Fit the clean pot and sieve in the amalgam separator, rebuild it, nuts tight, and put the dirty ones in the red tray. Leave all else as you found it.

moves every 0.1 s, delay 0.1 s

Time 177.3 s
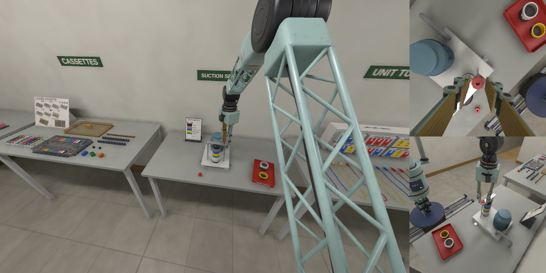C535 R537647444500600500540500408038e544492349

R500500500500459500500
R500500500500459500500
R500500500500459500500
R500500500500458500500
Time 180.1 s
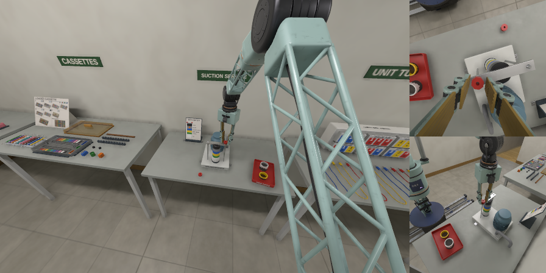C535 R537647444500600500417500556038e544492349

hold
hold
hold
hold
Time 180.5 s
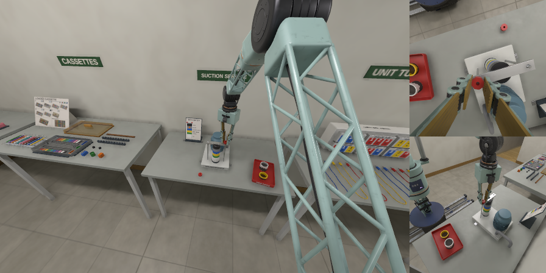C535 R537647444500600500418500557027e544492349

R500500500500503500500
R500500500500517500500
R500500500500532500500
R500500500500540500500
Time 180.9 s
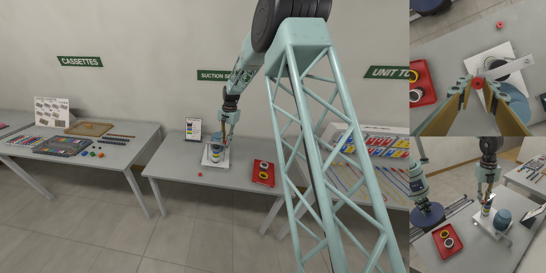C535 R537647444500600500428500570027e544492349

R500500500500542500500
R500500500500542500500
R500500500500542500500
R500500500500541500500
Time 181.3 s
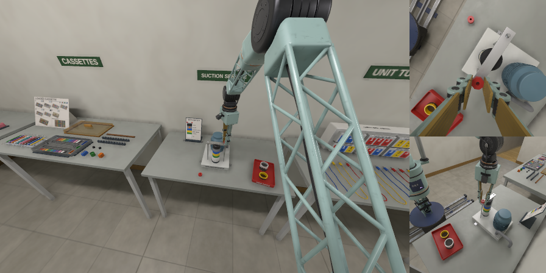C535 R537647444500600500474500597027e544492349

R500500500500541500500
R500500500500541500500
R500500500500542500500
R500500500500542500500
